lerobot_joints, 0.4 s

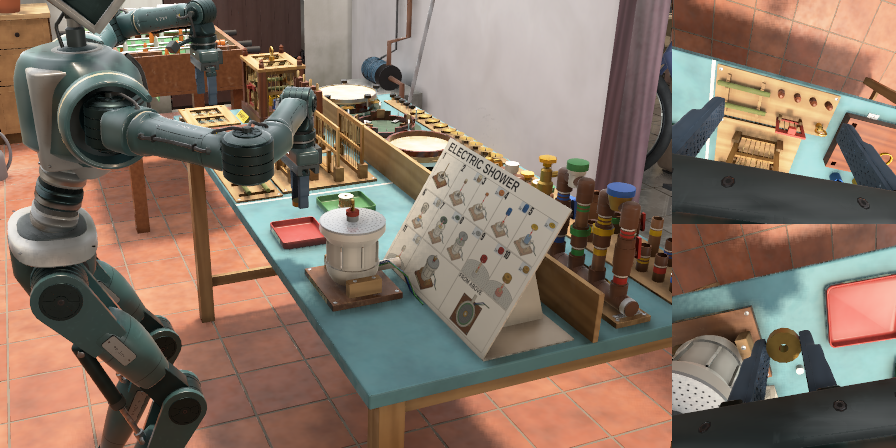R joints 86 56 -85 114 -91 93 -122, 417 -236 150, 0 0 -100, 1 100 0, 30. L joints 110 70 -92 121 -75 101 -127, 360 294 253, 0 0 -100, 0 100 0, 110. Torso joints 382. Base. Camera -124 -1718 791, 35 84 -41, 92 -39 0
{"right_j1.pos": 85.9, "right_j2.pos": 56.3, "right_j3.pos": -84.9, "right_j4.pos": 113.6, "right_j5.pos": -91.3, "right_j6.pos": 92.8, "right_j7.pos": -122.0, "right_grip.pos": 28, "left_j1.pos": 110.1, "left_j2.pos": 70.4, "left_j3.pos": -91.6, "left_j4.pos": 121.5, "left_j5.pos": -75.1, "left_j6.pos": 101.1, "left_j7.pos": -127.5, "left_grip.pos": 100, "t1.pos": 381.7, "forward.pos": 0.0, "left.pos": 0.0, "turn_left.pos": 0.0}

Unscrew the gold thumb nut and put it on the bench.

{"right_j1.pos": 74.5, "right_j2.pos": 53.8, "right_j3.pos": -90.9, "right_j4.pos": 111.2, "right_j5.pos": -103.4, "right_j6.pos": 80.8, "right_j7.pos": -120.1, "right_grip.pos": 0, "left_j1.pos": 109.8, "left_j2.pos": 70.5, "left_j3.pos": -91.7, "left_j4.pos": 121.6, "left_j5.pos": -75.3, "left_j6.pos": 100.9, "left_j7.pos": -127.5, "left_grip.pos": 100, "t1.pos": 383.7, "forward.pos": -0.1, "left.pos": 0.0, "turn_left.pos": 0.0}
